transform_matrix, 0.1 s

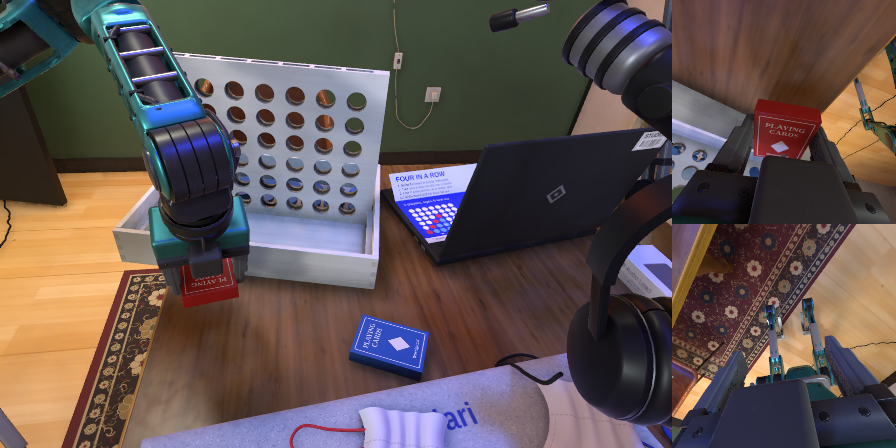R 347 14 205, 0 0 -100, 0 -100 0, 94. L 409 404 85, -28 19 -94, -57 -82 0, 65. Camera 750 167 454, -44 68 -58, 81 58 6
right matrix: 1.000 -0.001 0.001 0.347 -0.001 -1.000 0.000 0.014 0.001 0.000 -1.000 0.205; gripper: 0.094
left matrix: 0.776 -0.565 -0.280 0.409 -0.533 -0.825 0.189 0.404 -0.338 0.003 -0.941 0.085; gripper: 0.065

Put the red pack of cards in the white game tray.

right matrix: 1.000 0.000 0.001 0.347 0.000 -1.000 0.000 0.015 0.001 0.000 -1.000 0.205
left matrix: 0.742 -0.615 -0.268 0.412 -0.579 -0.789 0.206 0.434 -0.338 0.003 -0.941 0.099; gripper: 0.056
